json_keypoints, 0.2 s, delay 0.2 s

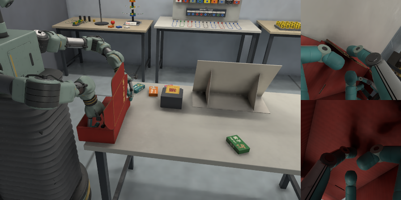R 451 -25 796, 21 15 -97, -98 -2 -21, 11, tips 0 4 144, 16 9 108, -16 9 109. L 538 188 838, 44 -50 -74, 84 -7 54, 10, tips 0 0 147, 16 -10 108, -17 -10 109. Base. Camera 808 -880 1469, -12 86 -50, 99 15 1
{"right": {"points": [426.3, -43.4, 912.2, 466.4, -24.9, 799.5, 435.9, -25.6, 792.9], "thumb": [0.0, 3.5, 144.0], "index": [16.2, 9.3, 107.8], "middle": [-16.0, 9.3, 108.5]}, "left": {"points": [485.6, 247.8, 926.9, 550.9, 186.6, 845.6, 525.9, 188.6, 829.5], "thumb": [0.0, 0.3, 146.9], "index": [16.4, -10.0, 108.2], "middle": [-16.5, -9.8, 108.7]}, "base": [0.0, 0.0, 0.000]}

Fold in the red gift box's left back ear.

{"right": {"points": [424.0, -43.7, 901.7, 462.6, -25.5, 788.5, 431.9, -26.3, 782.2], "thumb": [0.0, -4.4, 149.3], "index": [16.3, 9.4, 107.7], "middle": [-16.1, 9.4, 108.5]}, "left": {"points": [430.4, 228.0, 930.8, 498.3, 171.2, 848.4, 473.5, 173.5, 831.9], "thumb": [0.0, 0.0, 147.0], "index": [16.1, -9.4, 108.6], "middle": [-16.3, -9.5, 109.0]}}
